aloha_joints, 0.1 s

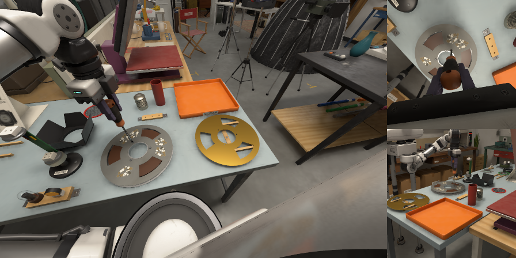R joints -78 114 63 112 57 103 -106, 608 93 185, 0 0 -100, 89 -46 0, 31. Torso joints 525. Base. Camera 242 -28 453, 61 -23 -76, -36 -93 0
[-1.366, 1.991, 1.103, 1.950, 0.990, 1.802, -1.850, 0.29, 0.525, 0.000, 0.000, 0.000]

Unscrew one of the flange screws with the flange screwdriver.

[-1.374, 2.008, 1.115, 1.953, 0.985, 1.778, -2.337, 0.20, 0.525, 0.000, 0.000, 0.000]
